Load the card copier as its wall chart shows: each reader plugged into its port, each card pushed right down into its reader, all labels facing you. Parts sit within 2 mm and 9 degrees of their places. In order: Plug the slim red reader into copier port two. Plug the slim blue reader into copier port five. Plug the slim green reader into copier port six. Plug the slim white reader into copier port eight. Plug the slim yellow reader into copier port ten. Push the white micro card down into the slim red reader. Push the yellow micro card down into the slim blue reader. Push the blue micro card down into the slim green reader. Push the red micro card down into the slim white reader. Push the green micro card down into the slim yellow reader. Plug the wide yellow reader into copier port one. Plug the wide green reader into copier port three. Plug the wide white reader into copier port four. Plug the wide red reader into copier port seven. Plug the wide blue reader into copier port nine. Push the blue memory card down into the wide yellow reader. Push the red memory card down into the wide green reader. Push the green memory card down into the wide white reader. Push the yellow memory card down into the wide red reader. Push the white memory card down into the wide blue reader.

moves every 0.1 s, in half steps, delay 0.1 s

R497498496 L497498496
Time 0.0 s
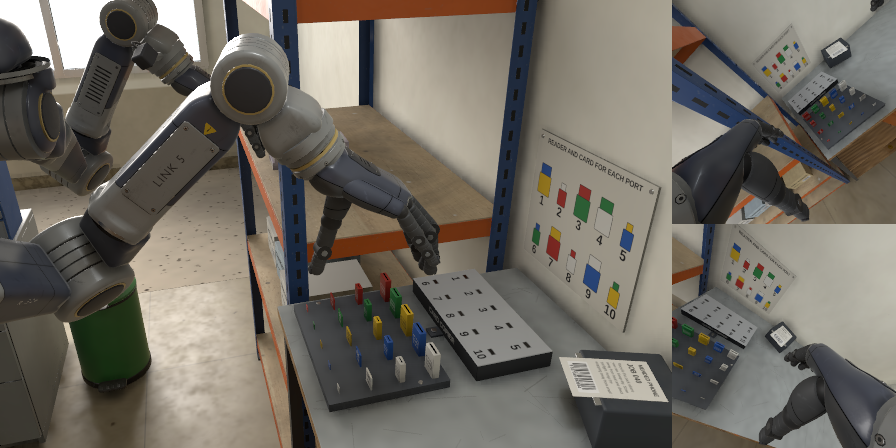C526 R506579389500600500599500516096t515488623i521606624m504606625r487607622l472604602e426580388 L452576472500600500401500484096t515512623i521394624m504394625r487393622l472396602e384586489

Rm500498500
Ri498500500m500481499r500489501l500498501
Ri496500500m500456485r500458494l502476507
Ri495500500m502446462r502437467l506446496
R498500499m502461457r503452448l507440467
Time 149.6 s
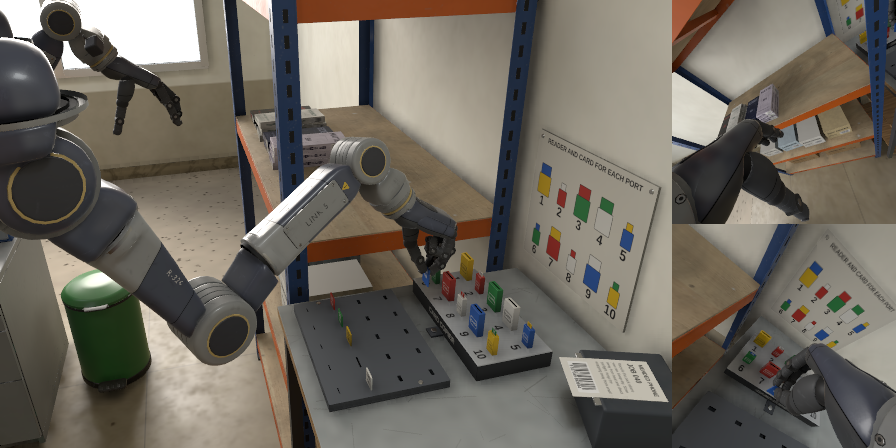C526 R536621459504600501597496526000t515540624i524552625m506552625r490541557l478541552e457609407 L405581529500600500414499448096t515512623i521394624m504394625r487393622l472396602e332588516

R570478573501500494500
R563488565
R550500550503500497500r500502499
R532510532
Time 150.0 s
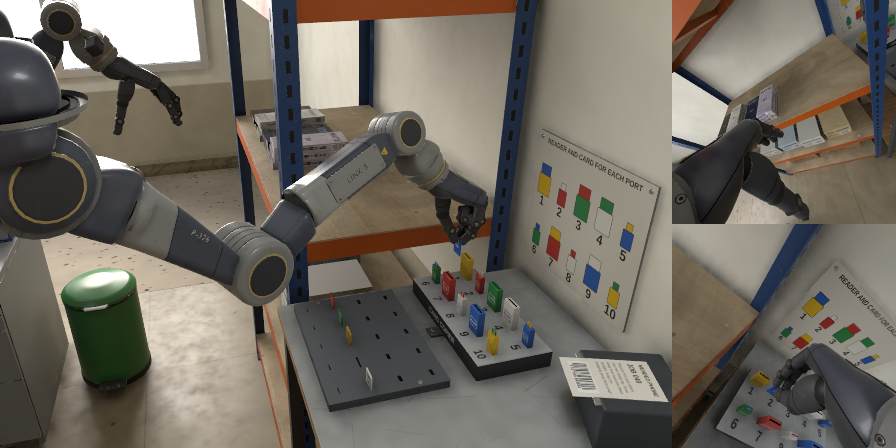C526 R552616475506600501596494526000t515540624i524552625m506552625r490541556l478541551e469594417 L405581529500600500414499448096t515512623i521394624m504394625r487393622l472396602e332588516

R515518514
R504518501
R501514496
hold
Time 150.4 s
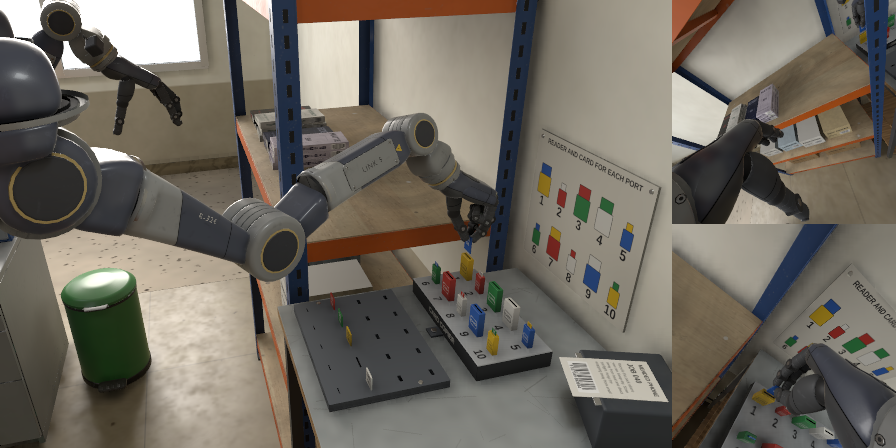C526 R556619480507600502596493526000t515540624i524552625m506552625r490543556l478541551e471589419 L405581529500600499414499448096t515512623i521394624m504394625r487393622l472396602e332588516

hold
hold
hold
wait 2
R498502498502498498500
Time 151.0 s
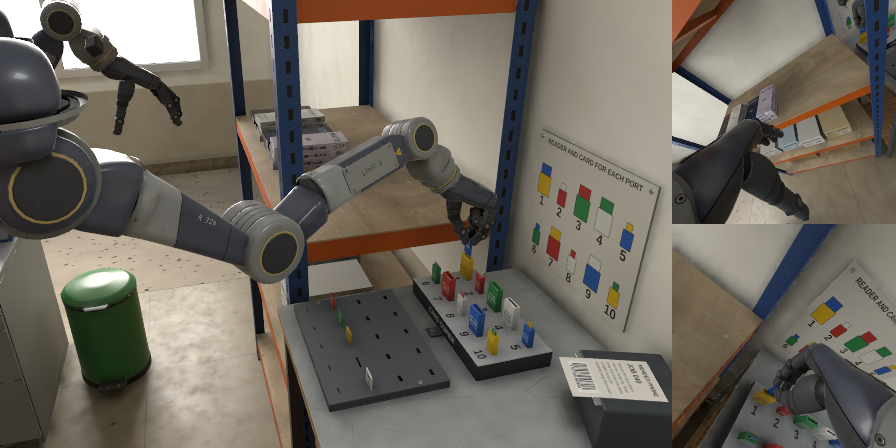C526 R556620480507600502596492526000t515540624i524552625m506552625r490543556l478541551e471589419 L405581529500600499414499448096t515512623i521394624m504394625r487393622l472396602e332588516

R500504498502496498500
R501506496502496498500
R499508496
R498510498
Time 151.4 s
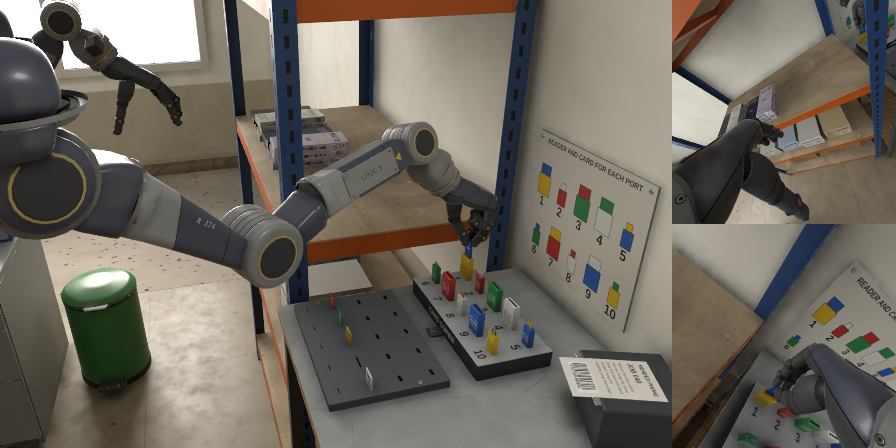C526 R557622480508600503596491528000t515540624i524552625m506552625r490543556l478541551e471590418 L405581529500600499414499448096t515512623i521394624m504394625r487393622l472396602e332588516

R498508498
R498504498
hold
hold
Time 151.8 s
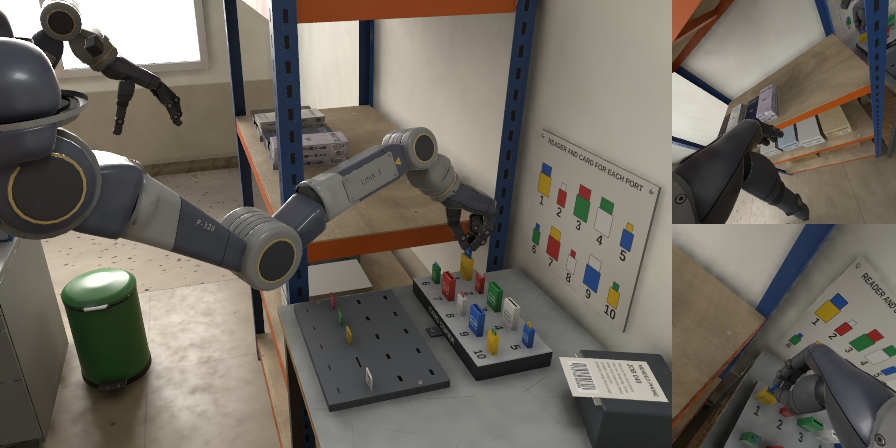C526 R557623480508600504596491528000t515540624i524552625m506552625r490543556l478541551e471591418 L405581529500600499414499448096t515512623i521394624m504394625r487393622l472396602e332588516

R498508498
R498518498
R498520498
R500512498500500500500
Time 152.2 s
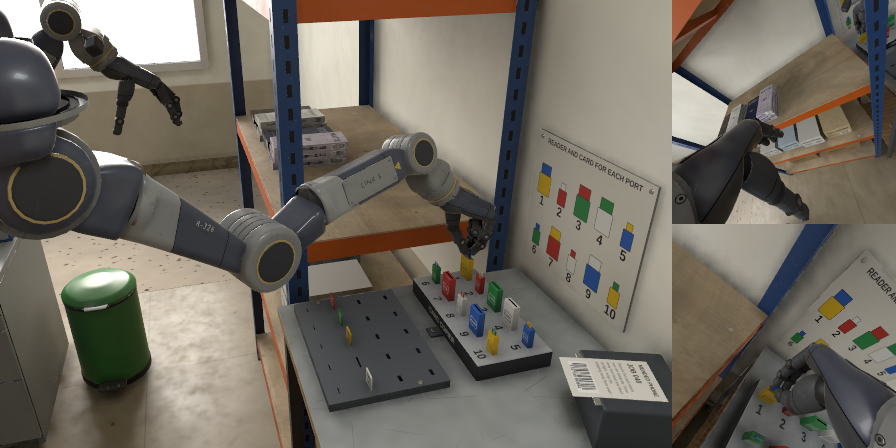C526 R556626480508600504596491528000t515540624i524552625m506552625r490543556l478541551e470591418 L405581529500600499414499448096t515512623i521394624m504394625r487393622l472396602e332588516

R499506496
hold
R498504498
hold
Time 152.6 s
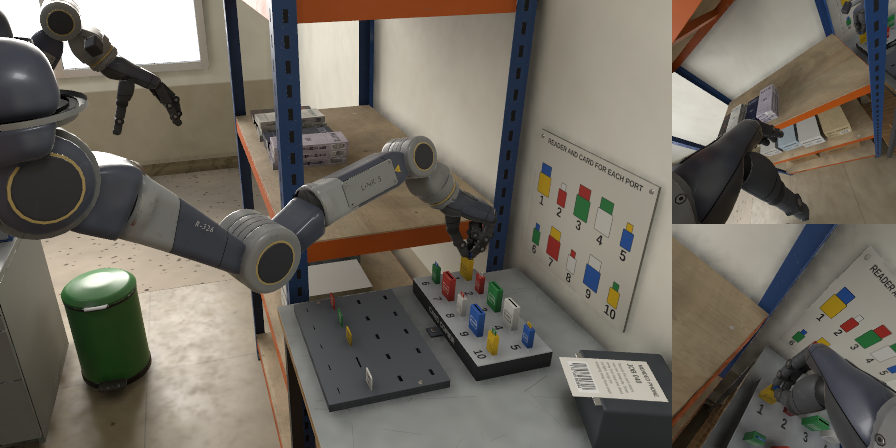C526 R557627480509600503596491528000t515540624i524552625m506552625r490543556l478541551e470592418 L405581529500600499414499448096t515512623i521394624m504394625r487393622l472396602e332588516

Rt501510497i499495498m500495498
R498500498t500504499i499498499m500498499
R498498498t500499500i500501500m500501500
Rt500498500i500502500m500502500
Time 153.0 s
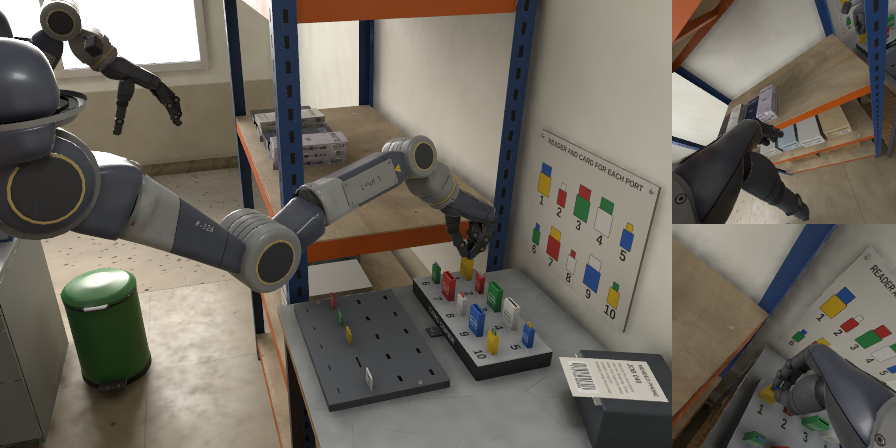C526 R557627480508600503596491528000t515539624i524552625m506552625r490543556l478541551e470592418 L405581529500600499414499448096t515512623i521394624m504394625r487393622l472396602e332588516

Rt500497500i500503500m500503500
Rt500496500i500504500m500504500
Rt500496500i500506500m500506500r500498504l500500503
R499496496t500498500m500505500l500499503
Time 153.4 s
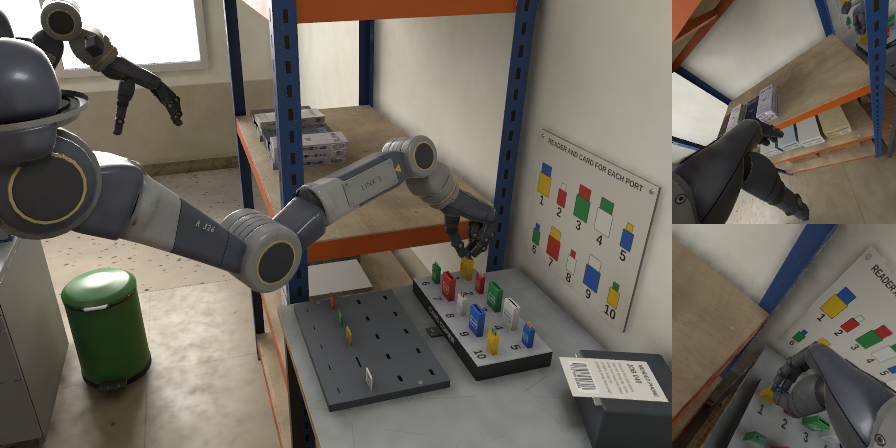C526 R556627481508600503596491528008t515534624i524557625m506557625r490542557l478541552e470592418 L405581529500600499414499448096t515512623i521394624m504394625r487393622l472396602e332588516

Rr500498506l501498506
R499492496r500500504l500499503
R499484496r500500504l500500503
R497476495l500500502
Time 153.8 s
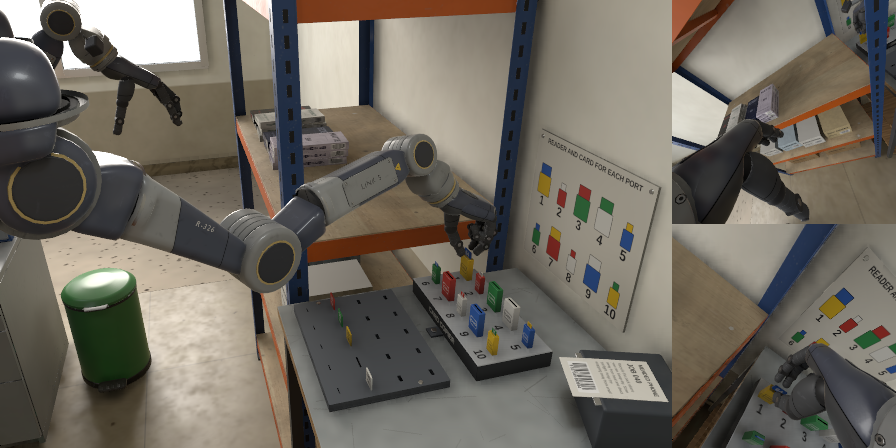C526 R556626480508600503596491528012t515533624i524560625m506560625r490541563l478540557e470592418 L405581529500600499414499448096t515512623i521394624m504394625r487393622l472396602e332588516

R490472490r500500502
R468482477500500502500r500500502
R444496465l501500501
R427508461499502504500r500499501
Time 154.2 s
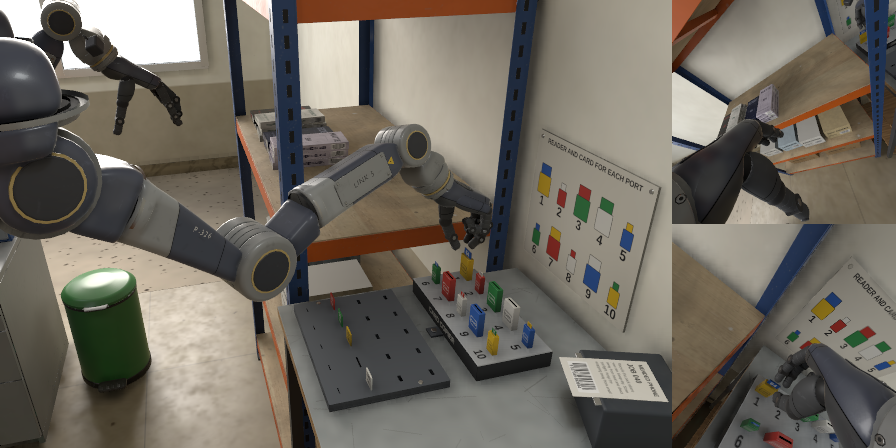C526 R552622477508600503596492528012t515533624i524560625m506560625r490541565l478540558e469594417 L405581529500600499414499448096t515512623i521394624m504394625r487393622l472396602e332588516

R418514461
R414516465497500503500l500499501
R411518468497500505500
R410520472
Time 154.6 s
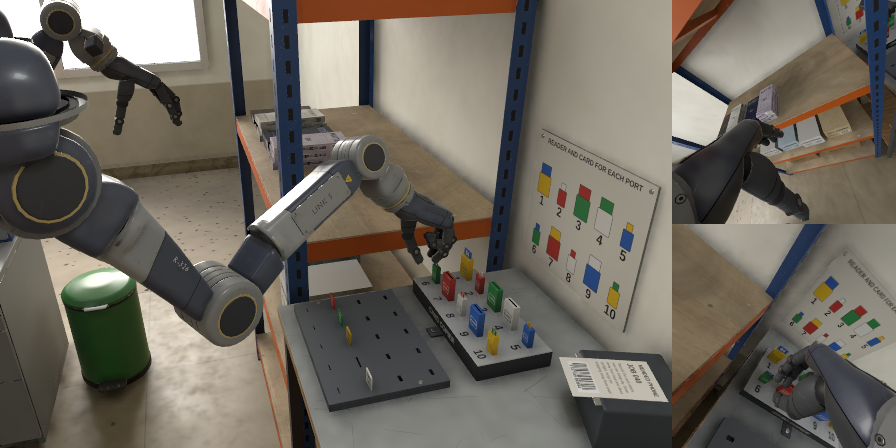C526 R533624470506600502596494527012t515533624i524560625m506560625r490540566l479539560e458607410 L405581529500600499414499448096t515512623i521394624m504394625r487393622l472396602e332588516

R411522474499502506500
R411522478
R408522482497500503500
R407524486497500505500
